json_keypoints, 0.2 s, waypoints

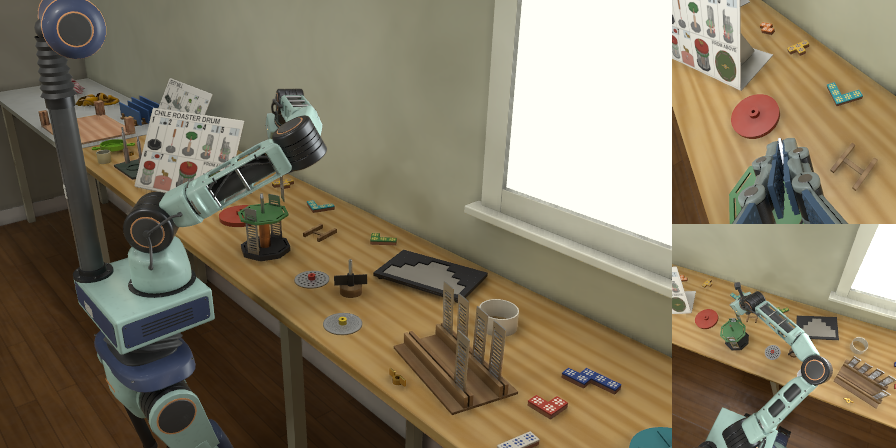R 556 318 1165, 26 66 -71, 93 -37 0, 2. Base. Camera -462 -1333 1809, 54 73 -42, 80 -60 -2
{"arm": {"points": [524.7, 239.5, 1250.0, 545.9, 322.4, 1165.1, 566.1, 314.4, 1165.2]}, "base": [0.0, 0.0, 0.000]}

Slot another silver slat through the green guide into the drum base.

{"arm": {"points": [523.5, 239.4, 1211.9, 545.8, 322.0, 1127.1, 564.4, 314.6, 1127.2]}, "base": [-0.1, -0.6, 0.000]}
